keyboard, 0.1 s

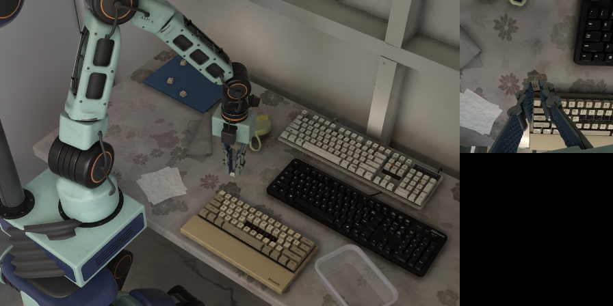R 13 1254 1194, -1 100 1, 94 1 -34, 12. Base. Camera 1332, 0 71 70, 100 0 0

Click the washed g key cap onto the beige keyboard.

> d6 f2 s26 e3 x12
